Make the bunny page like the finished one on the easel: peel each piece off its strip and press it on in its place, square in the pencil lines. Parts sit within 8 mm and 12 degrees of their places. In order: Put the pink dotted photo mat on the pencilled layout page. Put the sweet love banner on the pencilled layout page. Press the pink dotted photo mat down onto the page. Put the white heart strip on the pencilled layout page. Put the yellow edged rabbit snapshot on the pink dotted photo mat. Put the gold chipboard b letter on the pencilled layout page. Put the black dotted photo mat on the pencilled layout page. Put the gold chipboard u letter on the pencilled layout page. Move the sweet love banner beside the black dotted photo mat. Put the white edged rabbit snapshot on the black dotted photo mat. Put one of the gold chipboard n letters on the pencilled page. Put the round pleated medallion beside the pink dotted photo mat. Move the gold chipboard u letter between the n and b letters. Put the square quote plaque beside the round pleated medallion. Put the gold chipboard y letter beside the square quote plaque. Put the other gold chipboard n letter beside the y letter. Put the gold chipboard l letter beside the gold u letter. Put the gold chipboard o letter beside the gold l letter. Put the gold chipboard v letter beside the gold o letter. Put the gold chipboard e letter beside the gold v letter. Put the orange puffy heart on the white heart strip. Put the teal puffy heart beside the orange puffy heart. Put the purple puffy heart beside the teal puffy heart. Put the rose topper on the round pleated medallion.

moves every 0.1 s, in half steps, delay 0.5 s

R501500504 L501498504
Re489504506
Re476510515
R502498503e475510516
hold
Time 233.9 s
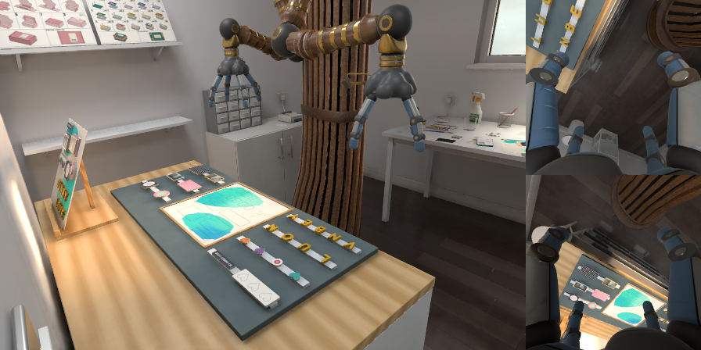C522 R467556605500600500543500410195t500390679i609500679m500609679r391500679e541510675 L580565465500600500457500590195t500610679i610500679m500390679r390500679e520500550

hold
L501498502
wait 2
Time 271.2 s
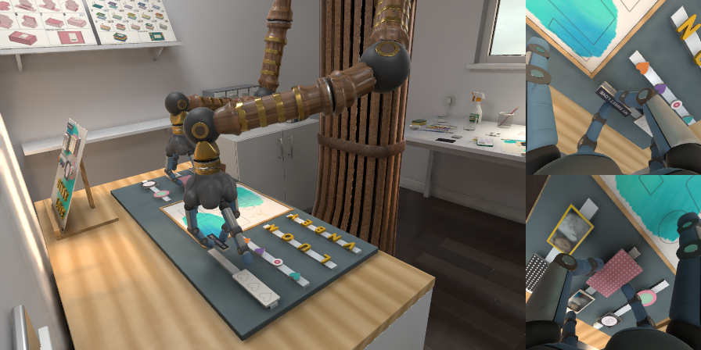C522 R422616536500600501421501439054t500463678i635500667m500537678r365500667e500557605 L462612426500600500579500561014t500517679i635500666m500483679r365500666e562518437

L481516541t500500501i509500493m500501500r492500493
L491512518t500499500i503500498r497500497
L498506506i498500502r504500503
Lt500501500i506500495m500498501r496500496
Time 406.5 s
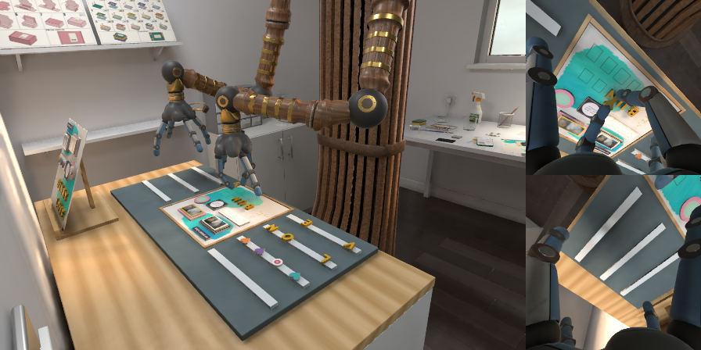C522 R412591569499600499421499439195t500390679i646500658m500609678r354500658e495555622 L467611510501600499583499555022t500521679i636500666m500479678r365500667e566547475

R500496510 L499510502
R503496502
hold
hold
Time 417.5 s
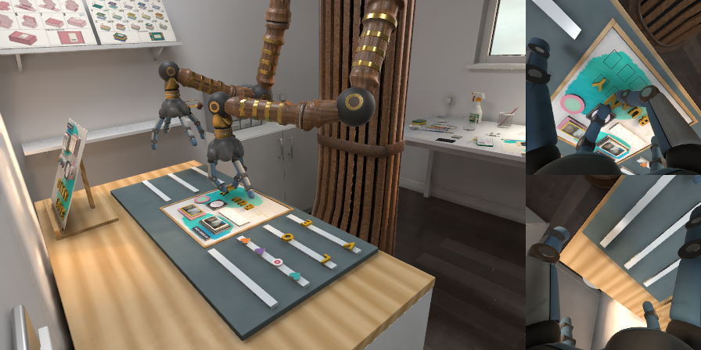C522 R406591583499600500421500439195t500390679i646500658m500609678r354500658e495555626 L464616510500600500580500560020t500520678i634500667m500480678r365500666e563547478

L503522500
L503518500t500499500m501502499
Lm500501500
Lt500501500m500499500
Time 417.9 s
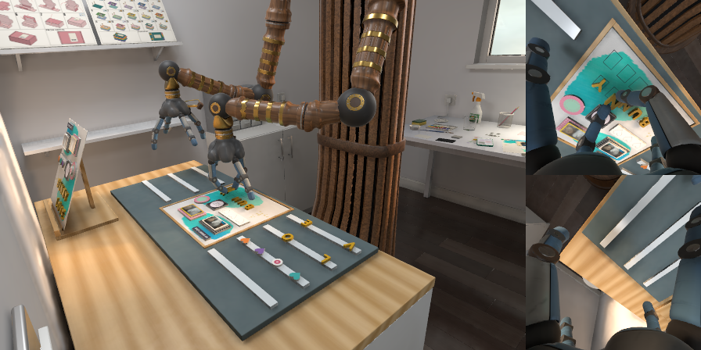C522 R406591583499600500421500439195t500390679i646500658m500609678r354500658e495555626 L464617510500600500580500560020t500520678i634500667m500480678r365500666e563547478

Lm500498500
L503500500t500502500m500498500
Lt500503500m500497500
Lt500504500i501500499m500496500r499500499
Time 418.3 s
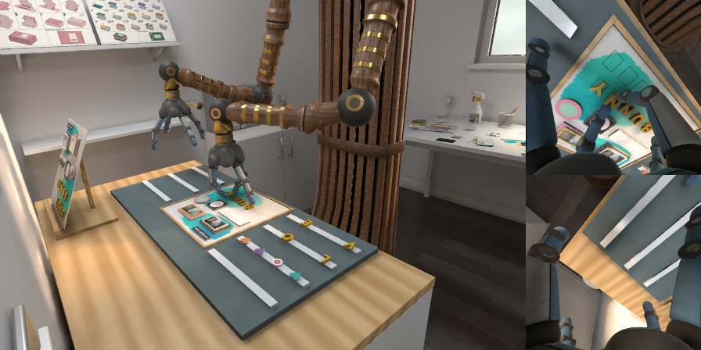C522 R406591583499600500421500439195t500390679i646500658m500609678r354500658e495555626 L464621510500600500579500561020t500520678i634500667m500480679r365500666e563547479

Li506500495m500496500r494500496
Lt500503500i509500493r491500494
Li508500494r492500494
L503496500t500501501i506500496r495500496
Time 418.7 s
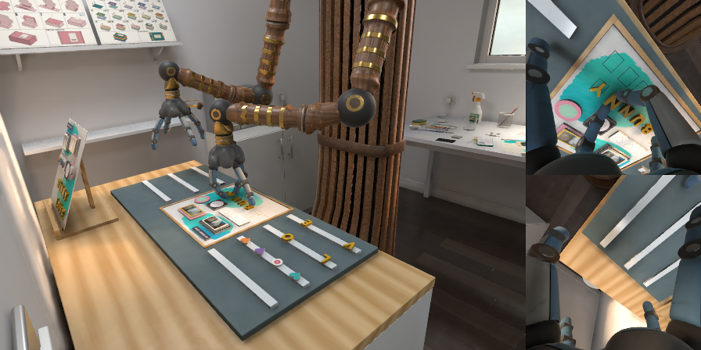C522 R406591583499600500421500439195t500390679i646500658m500609678r354500658e495555626 L464621510500600500579500561024t500522678i634500667m500478679r365500666e563547479

L504484501498498503500i504500497r497500497
L501474498495498506500
L487480487491500511500e501496488
L474492475490502513500
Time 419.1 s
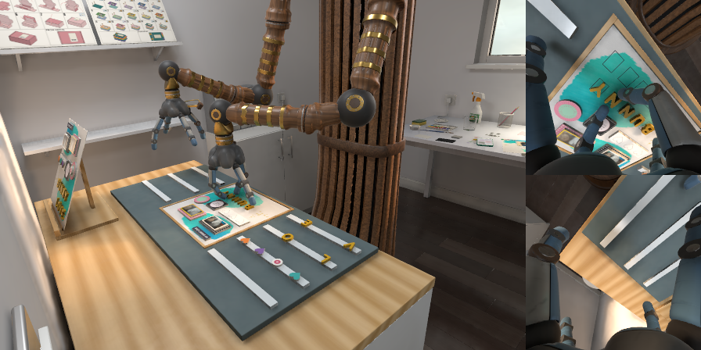C522 R406591583499600500421500439195t500390679i646500658m500609678r354500658e495555626 L464621510500600500579500561032t500526678i641500662m500474679r358500661e563547479

L479500479494500508500r497500497
L491504488r497500497
L498508496
L501512498r497500497
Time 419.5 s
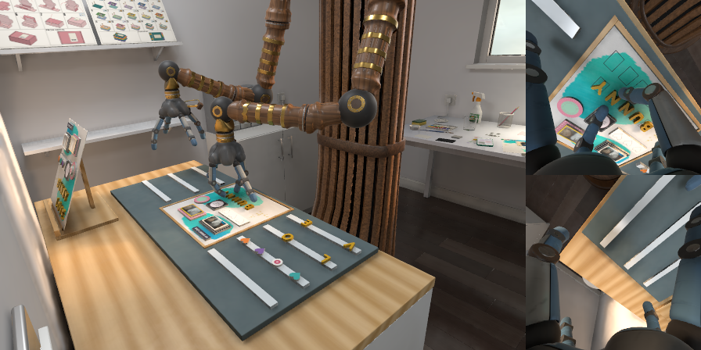C522 R406591583499600500421500439195t500390679i646500658m500609678r354500658e495555626 L463618510497600498579504562033t500526679i646500658m500474679r358500661e565548479

Lr497500497
Lt500502501r494500494
Lr493500494
Lt500503501
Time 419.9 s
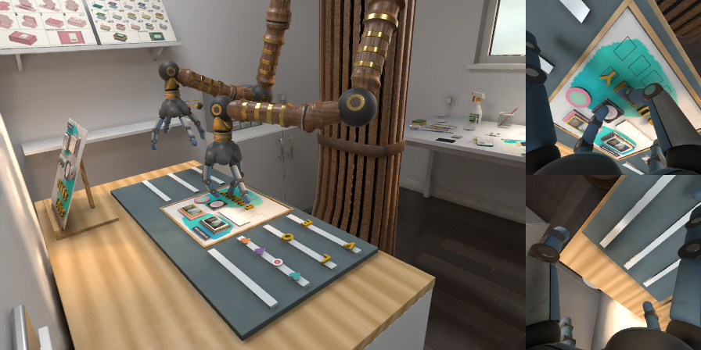C522 R406591583499600500421500439195t500390679i646500658m500609678r354500658e495555626 L459618506492600494578510561033t500526679i646500658m500474679r360500662e563547478

L502502497t500504501r497500497
L504488495t500504502r497500497
L509472492t500505502m500498500
L526460469500500500500t500502500
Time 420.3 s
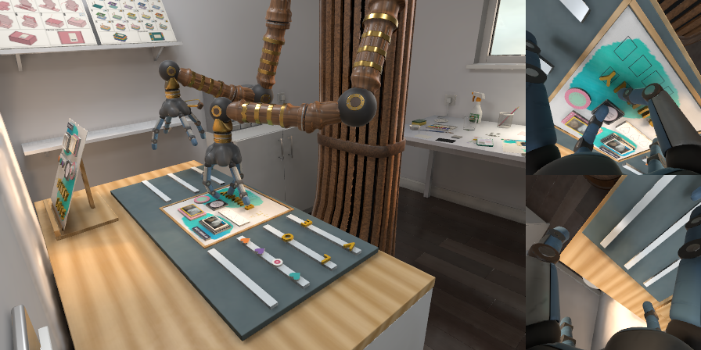C522 R406591583499600500421499439195t500390679i646500658m500609678r354500658e495555626 L459619506492600494579510561031t500525678i646500658m500474679r361500663e563547478

L543460444502500497500t500500499r495500496e539500475
L558472424505500494500e552502472
L565486411505500494500t500499500r497500497e559502475
L569496410505500494500e560502478
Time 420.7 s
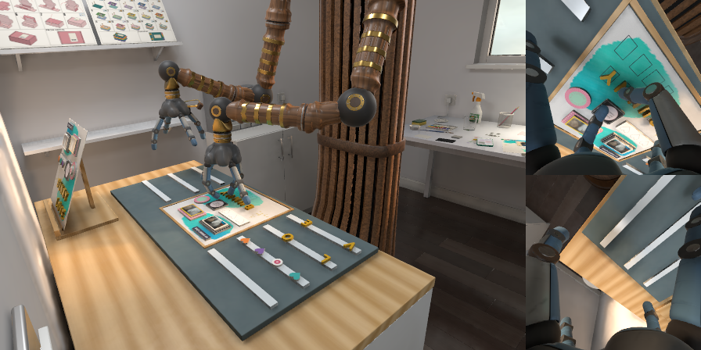C522 R406591583500600500421500439195t500390679i646500658m500609678r354500658e495555626 L459617505492600494578510561036t500529680i646500658m500473679r358500661e564547477

L568498408505500494500e557498475
L568500408503500492500e552494475
L571500408503500492500e549490472
L571500408e553490473
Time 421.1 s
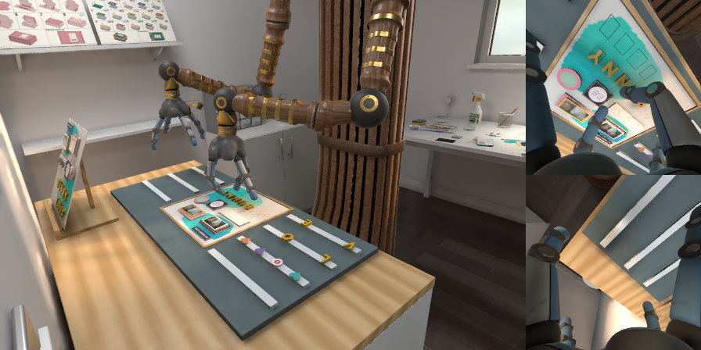C522 R406591583499600500421500439195t500390679i646500658m500609678r354500658e495555626 L468611493494600496579507561037t500529679i646500658m500472679r354500658e576548473

L571500408e555488474
L569500409e553486473
L568500411
L568498408
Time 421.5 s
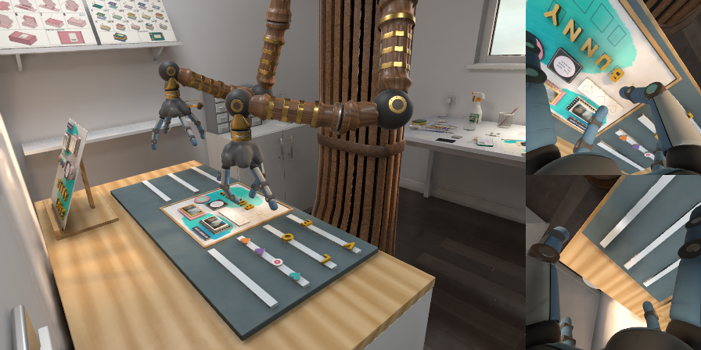C522 R406591583499600500421500439195t500390679i646500658m500609678r354500658e495555626 L484610471498600500579502561037t500529679i646500658m500472679r354500657e590548468

L568498411
L568500411
L568500411
L567500410e537474471
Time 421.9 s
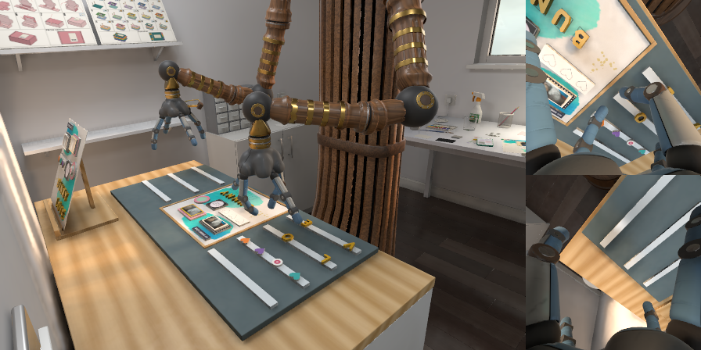C522 R406591583499600500421500439195t500390679i646500658m500609678r354500658e495555626 L499611451499600500579501561037t500529679i646500658m500472679r354500657e603545463

L565500411e536472470
L562506419
L554512430
L539516449
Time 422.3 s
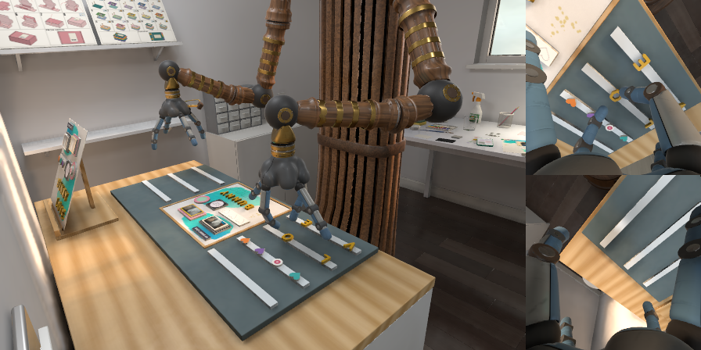C522 R406591583499600500421500439195t500390679i646500658m500609678r354500658e495555626 L512611433499600500579501561037t500529679i646500658m500472679r354500657e615541459

L526518469
L513516487
L504510498
hold
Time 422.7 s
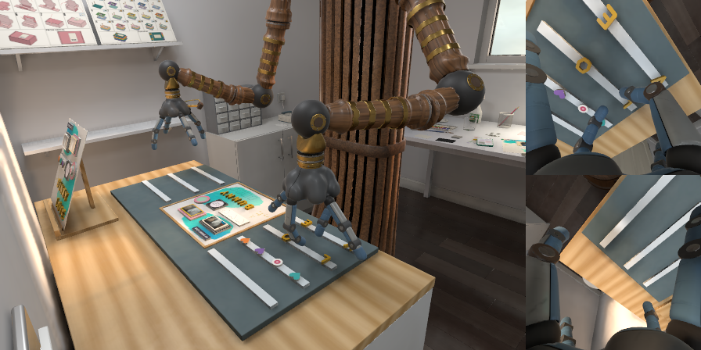C522 R406591583499600500421500439195t500390679i646500658m500609678r354500658e495555626 L525612415499600500579500561037t500529679i646500658m500472679r354500657e622536455

L500500503
hold
hold
hold
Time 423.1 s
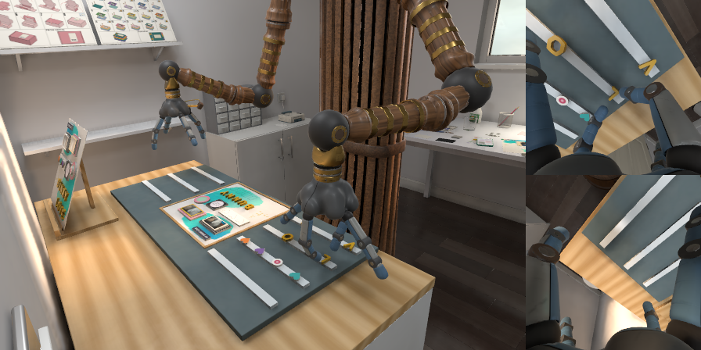C522 R406591583499600500421500439195t500390679i646500658m500609678r354500658e495555626 L530616408499600500579500561037t500529679i646500658m500472679r354500657e623536455

hold
hold
L499498504
hold
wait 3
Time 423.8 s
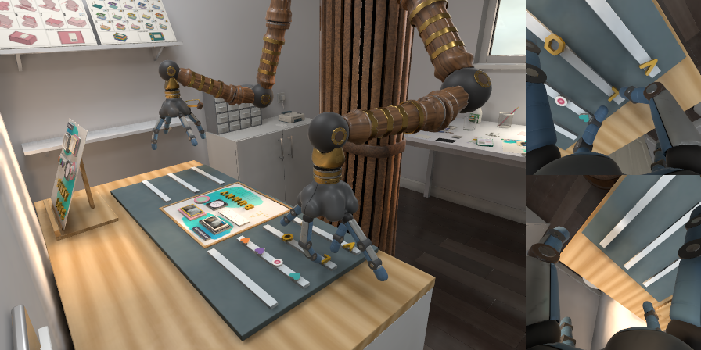C522 R406591583499600500421500439195t500390679i646500658m500609678r354500658e495555626 L530616408499600500579500561037t500529679i646500658m500472679r354500657e623536455

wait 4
L503508502501500498500
L506518502
L503520502
L502516501
L502508501
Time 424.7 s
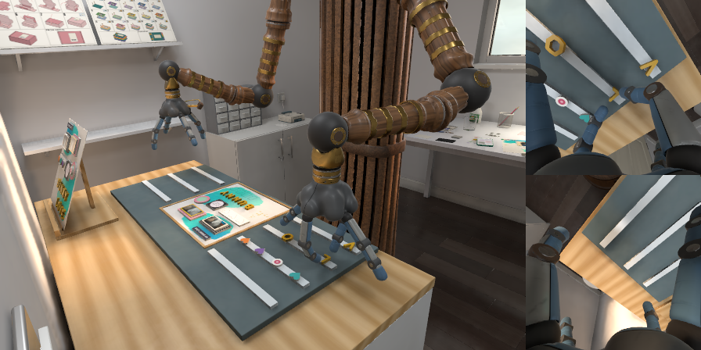C522 R406591583499600500421500439195t500390679i646500658m500609678r354500658e495555626 L530616408500600500579500561037t500529679i646500658m500472679r354500657e623536455

hold
hold
Lt500497500m500502500
Lt500491500m500508500
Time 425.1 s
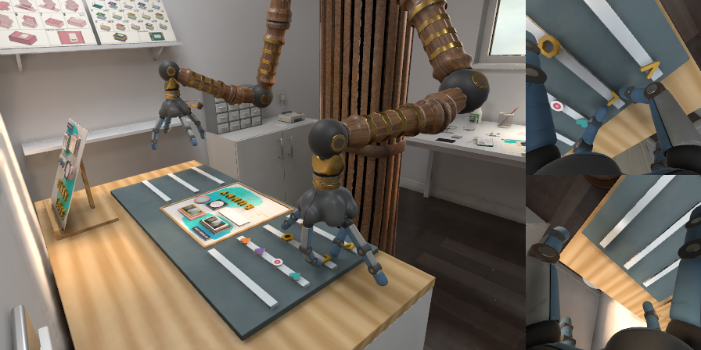C522 R406591583499600500421500439195t500390679i646500658m500609678r354500658e495555626 L530621408500600501579499561037t500529679i646500658m500472679r354500657e622537456

Lt500498499m500503499r501500501
Lt500497498i497500503m500505498r505500505
Lt500497499i499500500m500503499r501500501
Li498500502m500504499r504500503
Li496500503r503500502
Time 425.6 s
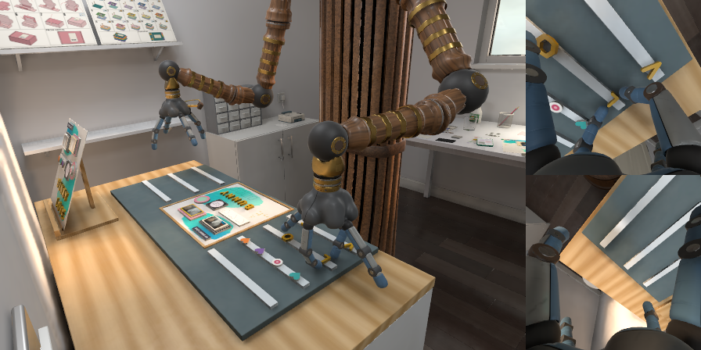C522 R406591583499600500421500439195t500390679i646500658m500609678r354500658e495555626 L530621408500600501579500561034t500527679i646500658m500473679r354500657e622537456

L500494503i493500506r506500504
L500488503i495500504m500504498r506500505
L502484501i495500504
L502482501
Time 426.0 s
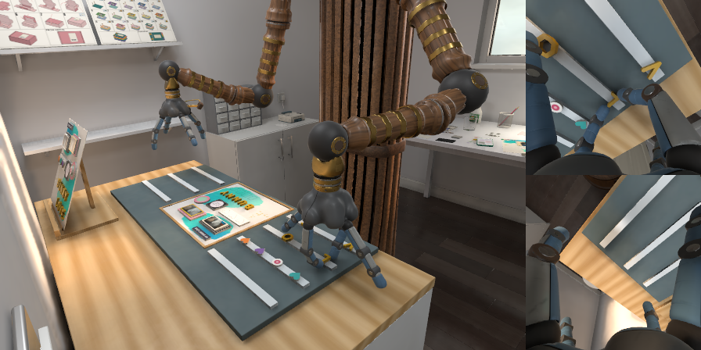C522 R406591583499600500421500439195t500390679i646500658m500609678r354500658e495555626 L530621408500600501579500561027t500523678i644500660m500476679r356500660e622537456

L500482503
L500484503r502500501
hold
L502496501
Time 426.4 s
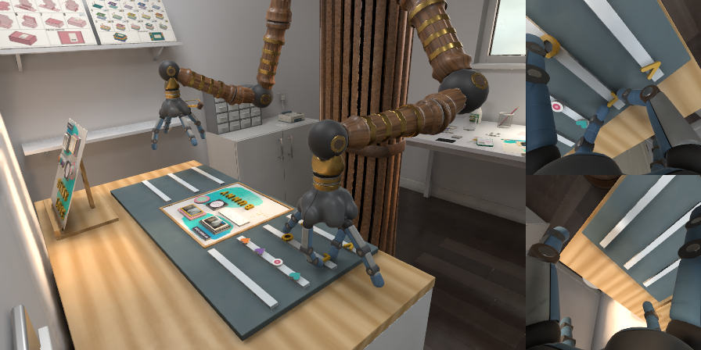C522 R406591583499600500421500439195t500390679i646500658m500609678r354500658e495555626 L530619408500600500579500561026t500523679i638500664m500476679r363500664e623537455

hold
L500498503
L499496504
L498484509e500494493
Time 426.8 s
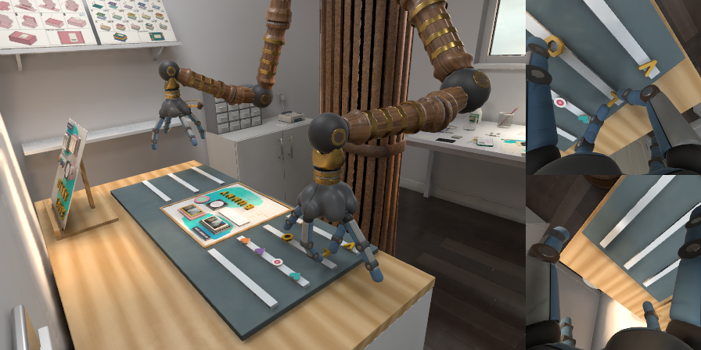C522 R406591583499600500421500439195t500390679i646500658m500609678r354500658e495555626 L530616408500600500579500561026t500523679i636500666m500477678r366500667e623536455

L494472518500502500500
L482474544
L468482571500502500500
L458490591
L455494602e475522523
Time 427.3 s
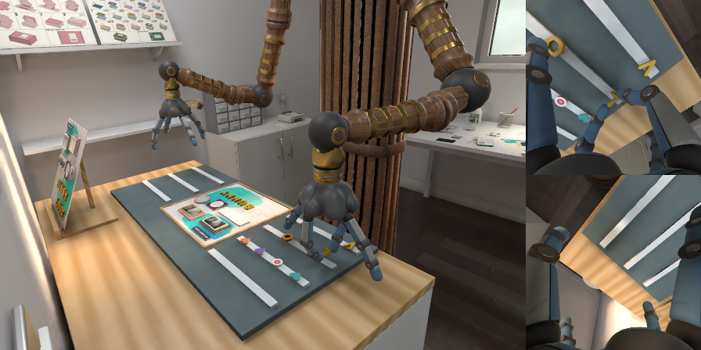C522 R406591583499600500421500439195t500390679i646500658m500609678r354500658e495555626 L530615409500600501579499561026t500523679i636500666m500477678r366500667e623536455

L453496605500502500500e472522524
L454498603e466522524
L451500604
L454500603
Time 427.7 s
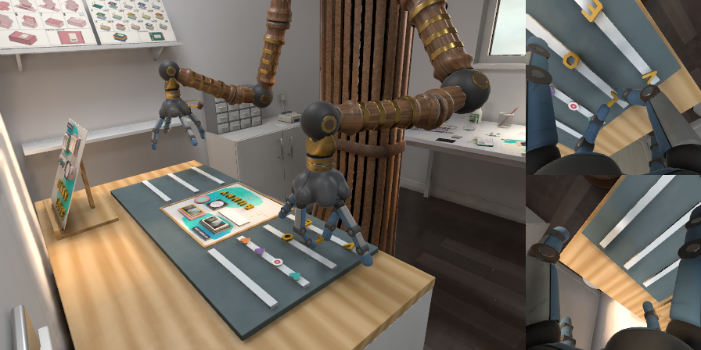C522 R406591583499600500421500439195t500390679i646500658m500609678r354500658e495555626 L525611420500600500580500560026t500523679i636500666m500477678r366500667e622539458

L454500603
L454498603
L454498603
L454500603
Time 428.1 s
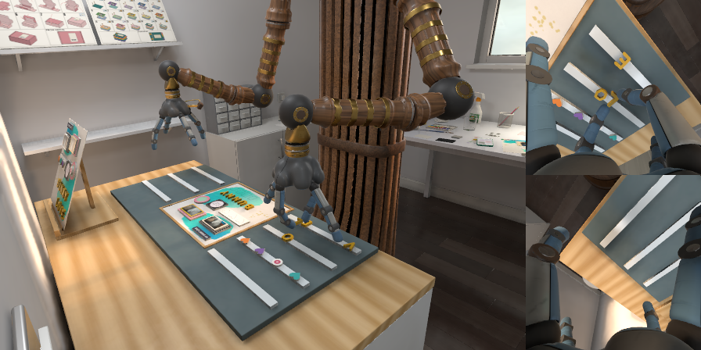C522 R406591583499600500421500439195t500390679i646500658m500609678r354500658e495555626 L513610445500600500580500559026t500523679i636500666m500477678r366500667e615544464

L454500603
L454500603t500496498m500503499
L454502603
L456506600
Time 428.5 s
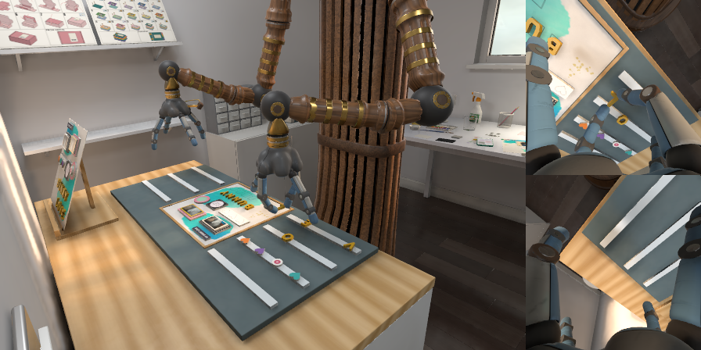C522 R406591583499600500421500439195t500390679i646500658m500609678r354500658e495555626 L502610467500600500580500559026t500523679i636500666m500477678r366500667e606549472

L463514585
L473520565
L485520539
L495516516
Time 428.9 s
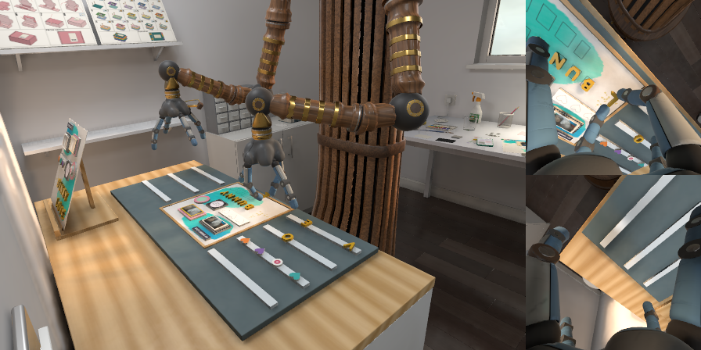C522 R406591583499600500421500439195t500390679i646500658m500609678r354500658e495555626 L493611487501600500580499559026t500522679i636500666m500476679r366500667e595553482

L499508502
hold
L504500498
hold
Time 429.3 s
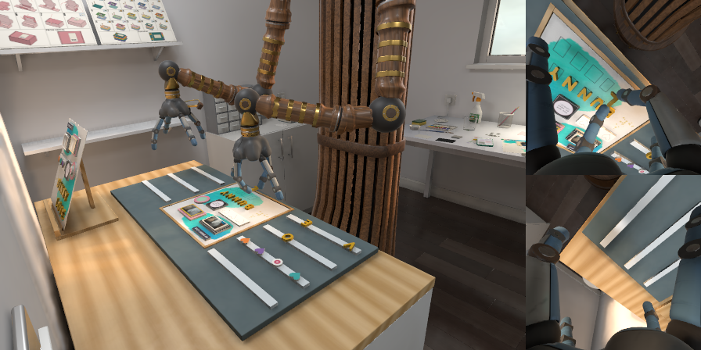C522 R406591583499600500421500439195t500390679i646500658m500609678r354500658e495555626 L485615504501600500581499559026t500522679i636500666m500476679r366500667e587556492

hold
L503498500
hold
L503506500
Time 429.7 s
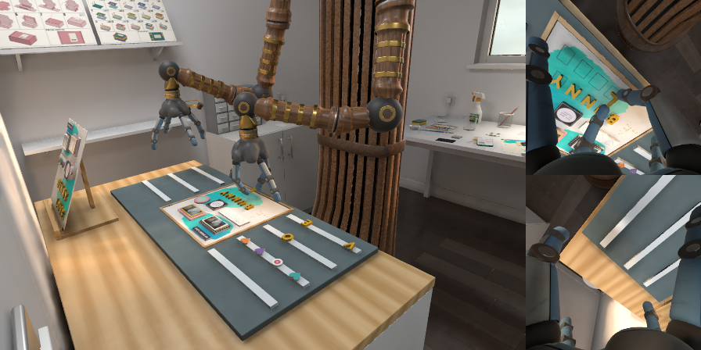C522 R406591583499600500421500439195t500390679i646500658m500609678r354500658e495555626 L484616505500600500580500559026t500522679i636500666m500476679r366500667e587556492

L506516499499496502500
L506522499
L504520498
L503514500t500499499m500502499
Lt500499500m500501500
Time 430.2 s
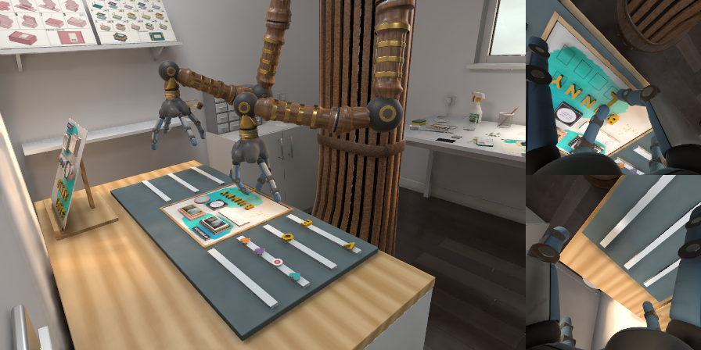C522 R406591583499600500421500439195t500390679i646500658m500609678r354500658e495555626 L484617505500600500580500560026t500522679i636500666m500476679r366500667e587556492

Lt500501500m500499500
Lt500502500m500498500
Lt500503500m500497500
hold
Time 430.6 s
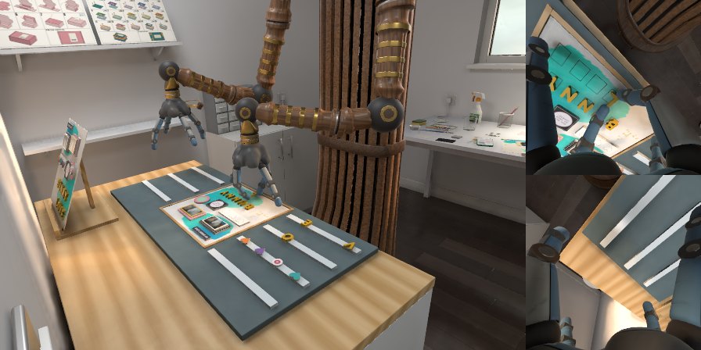C522 R406591583499600500421500439195t500390679i646500658m500609678r354500658e495555626 L485621505500600500579500561026t500522679i636500666m500476679r366500667e588556492

Lt500502500i504500497m500499500r496500497
Li507500495r492500494
L503492500t500501500i508500494r491500493
L504478501498500503500i506500495r493500494
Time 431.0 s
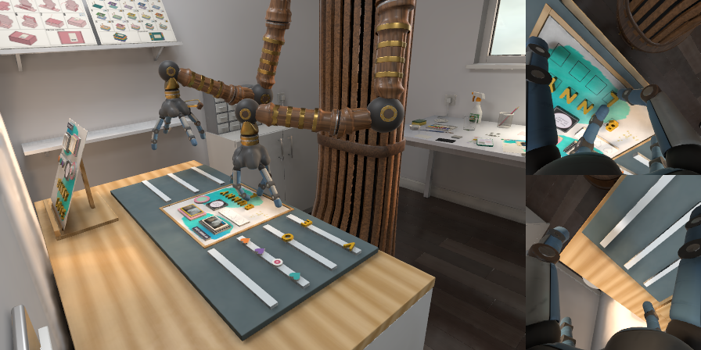C522 R406591583499600500421500439195t500390679i646500658m500609678r354500658e495555626 L485621505500600500579500561032t500525679i636500666m500473679r366500667e588556492

L500476497494500508500r495500496
L489486489490500513500i502500498
L486498489491500511500
L490502493495500506500i501500499
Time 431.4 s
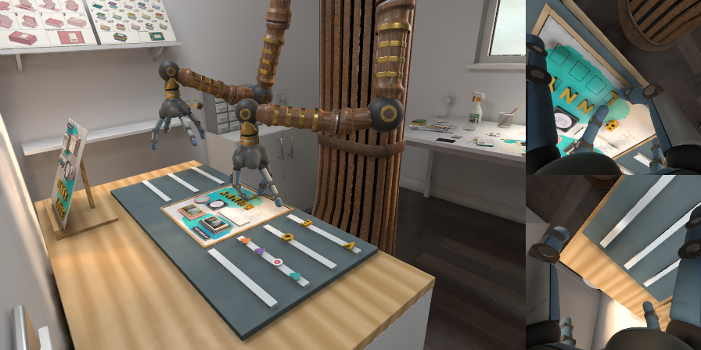C522 R406591583499600500421500439195t500390679i646500658m500609678r354500658e495555626 L485620505499600500579501561034t500526679i643500661m500473679r358500661e588556492

L497508498i503500497
L501512498
L504510498
hold
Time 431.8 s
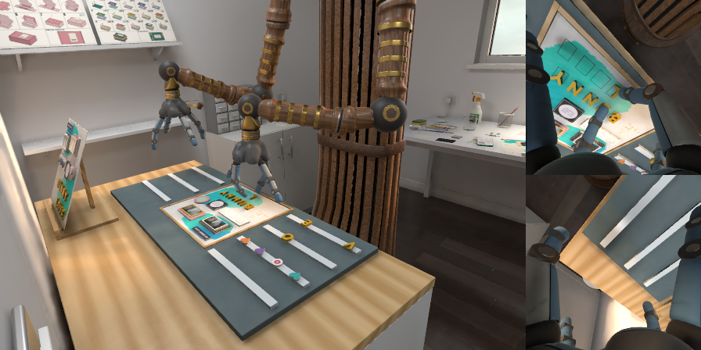C522 R406591583499600500421500439195t500390679i646500658m500609678r354500658e495555626 L482618503493600494579510560034t500527679i644500660m500473679r354500658e590555490

Lt500502501
Li504500496
hold
L502496497t500503502
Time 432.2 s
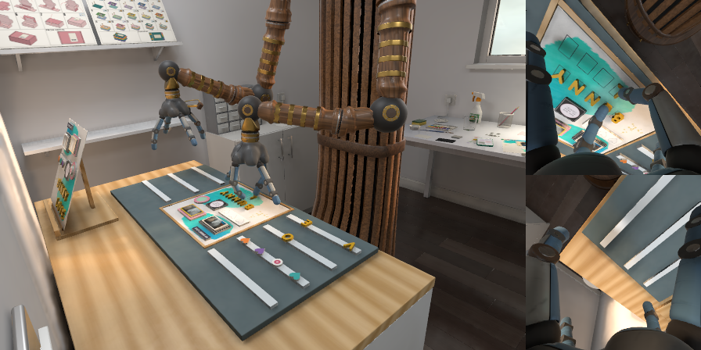C522 R406591583499600500421500439195t500390679i646500658m500609678r354500658e495555626 L482619503492599494579510560032t500525678i643500660m500473679r354500658e590555490

L504480495
L511466479500500500500t500504501m500499500
L523460450502500497500t500501500
L534466426504500495500t500500499
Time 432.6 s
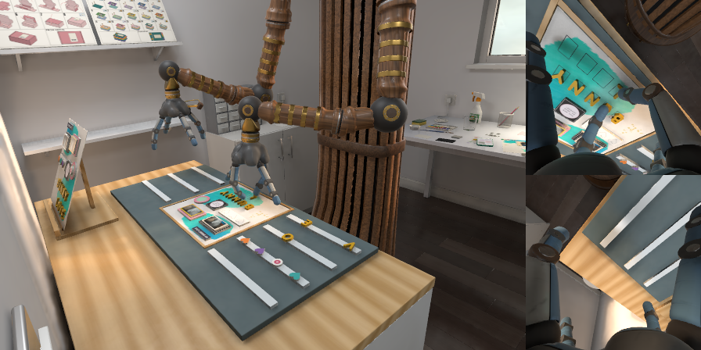C522 R406591583499600500421500439195t500390679i646500658m500609678r354500658e495555626 L482619503492599494579510560033t500525678i643500660m500473679r354500658e590555490

L540480412504500495500
L541490408505500494500
L539496406505498494500
L541498408505498494500
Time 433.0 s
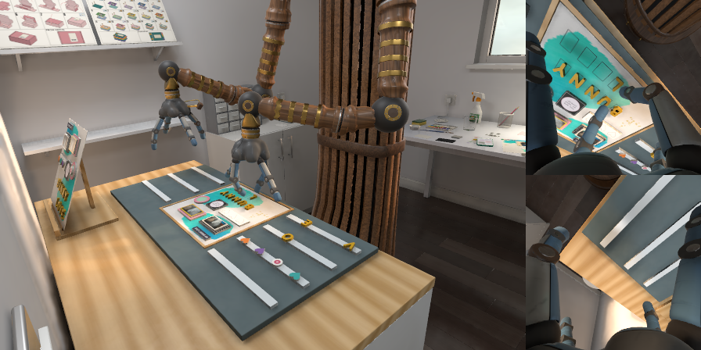C522 R406591583499600500421500439195t500390679i646500658m500609678r354500658e495555626 L484612495493600495579509560037t500529680i643500660m500472679r354500658e591555486

L541498408505500494500
L541498408
L541500408501500498500
L541502410
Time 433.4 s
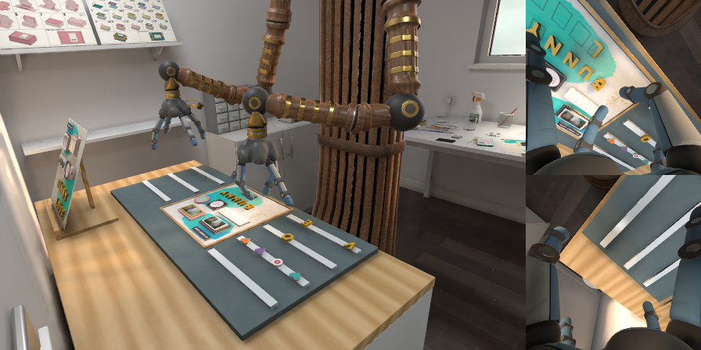C522 R406591583499600500421500439195t500390679i646500658m500609678r354500658e495555626 L492610478497600497579504561037t500528679i643500660m500472679r354500658e598551476

L541504408
L537510415
L532516429
L523520450
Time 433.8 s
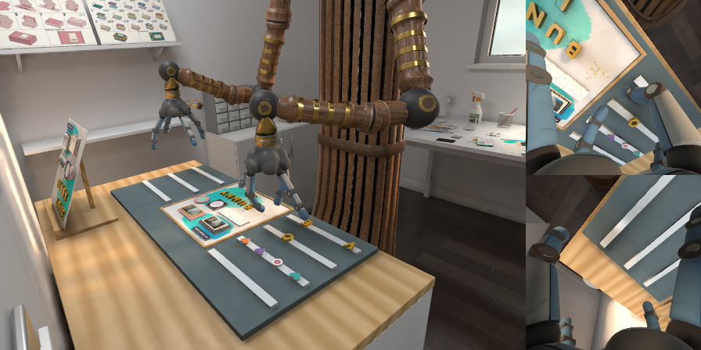C522 R406591583499600500421500439195t500390679i646500658m500609678r354500658e495555626 L501611455500600500579500561037t500528679i643500660m500472679r354500658e604548469

L513518473
L506512492
L502504501
hold
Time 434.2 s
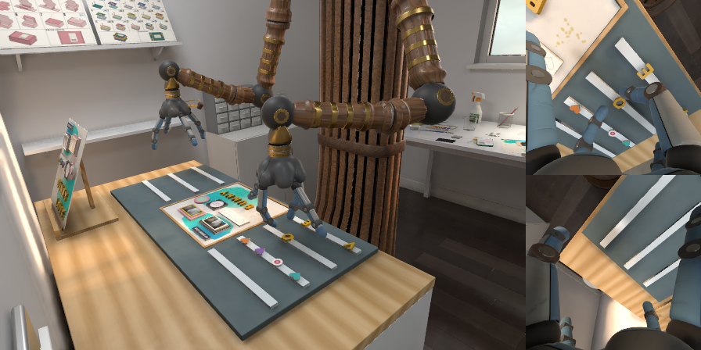C522 R406591583499600500421500439195t500390679i646500658m500609678r354500658e495555626 L508613439500600500579500561037t500528679i643500660m500472679r354500658e610544463

hold
hold
hold
L502510501
